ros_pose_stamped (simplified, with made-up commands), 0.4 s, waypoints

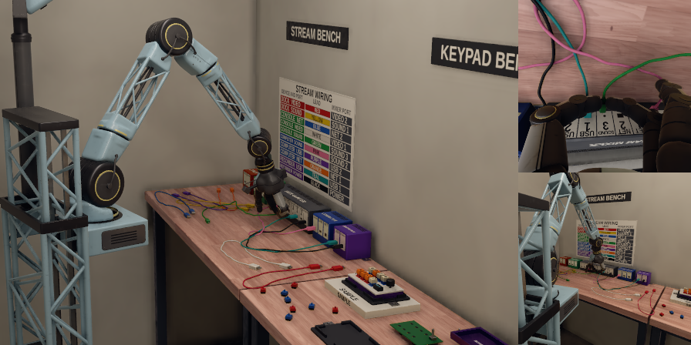R 735 -10 47, 33 4 -94, 19 98 11, 4, tips 0 -16 158, 30 95 176, 0 11 160, -30 95 176. Base. Camera -899 -2158 818, 57 79 -23, 81 -58 1
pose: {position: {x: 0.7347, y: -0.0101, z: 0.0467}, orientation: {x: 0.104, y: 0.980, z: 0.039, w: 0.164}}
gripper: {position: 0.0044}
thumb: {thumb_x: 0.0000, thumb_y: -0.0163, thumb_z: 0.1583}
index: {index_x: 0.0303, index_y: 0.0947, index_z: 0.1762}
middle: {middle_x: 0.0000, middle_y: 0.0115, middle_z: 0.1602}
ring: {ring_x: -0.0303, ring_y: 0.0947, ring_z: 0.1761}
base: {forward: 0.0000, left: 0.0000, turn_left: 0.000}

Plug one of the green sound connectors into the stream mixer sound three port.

pose: {position: {x: 0.7378, y: -0.0050, z: 0.0474}, orientation: {x: 0.103, y: 0.979, z: 0.053, w: 0.169}}
gripper: {position: 0.0000}
thumb: {thumb_x: 0.0000, thumb_y: 0.0009, thumb_z: 0.1468}
index: {index_x: 0.0303, index_y: 0.0945, index_z: 0.1762}
middle: {middle_x: 0.0000, middle_y: -0.0157, middle_z: 0.1409}
ring: {ring_x: -0.0303, ring_y: 0.0945, ring_z: 0.1762}
base: {forward: 0.0001, left: 0.0000, turn_left: 0.000}
